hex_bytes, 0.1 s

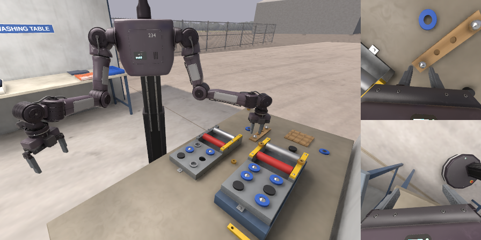R -512 452 506, 0 100 0, 24 0 97, 110. L 463 558 868, -1 100 0, 100 1 -6, 40. Base. Camera 619, 0 48 88, 100 0 0

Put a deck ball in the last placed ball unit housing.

8008008008008008000008018058028008027F3A2D800800800
